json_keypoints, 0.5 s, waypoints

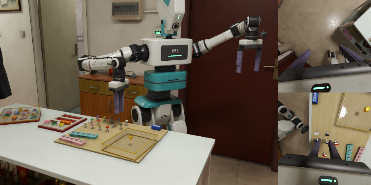R 299 -448 106, -1 -1 -100, 59 -80 0, 34. L 521 235 313, 0 0 -100, 0 -100 0, 128. Base. Camera 1497 -923 538, -87 43 -25, 44 90 0
{"right": {"points": [299.5, -446.7, 226.4, 282.7, -425.8, 106.3, 314.9, -469.4, 106.5]}, "left": {"points": [520.8, 234.5, 433.0, 521.0, 160.8, 312.8, 521.0, 308.8, 313.1]}, "base": [0.0, 0.0, 0.000]}

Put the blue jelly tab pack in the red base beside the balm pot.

{"right": {"points": [399.4, -292.3, 189.7, 384.2, -270.1, 69.6, 415.4, -314.5, 69.8]}, "left": {"points": [520.9, 234.8, 432.9, 521.0, 160.8, 312.9, 521.0, 308.8, 313.0]}, "base": [-0.1, 0.0, 0.000]}
